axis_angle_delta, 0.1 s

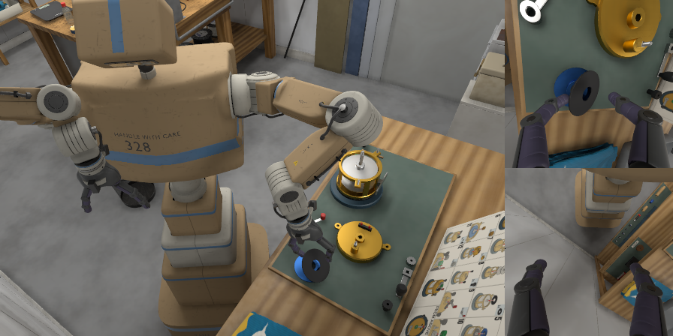R 265 -101 286, 0 0 -100, 0 100 0, 126, tips 0 -74 146, 0 74 147. L 320 390 78, 12 26 -96, 39 87 29, 60, tips 0 39 146, 0 -38 147. Base. Camera 824 284 999, -68 -5 -74, 2 100 -8

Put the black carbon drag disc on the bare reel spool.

right position: 0.0 0.0 0.0
left position: 0.0 -0.2 -0.5; rotation: -0.94 0.35 0.00 2.8; gripper: 6.9; thumb: 0.0 0.5 0.0; index: 0.0 -0.4 0.0
base: 0.0 0.0 0.0
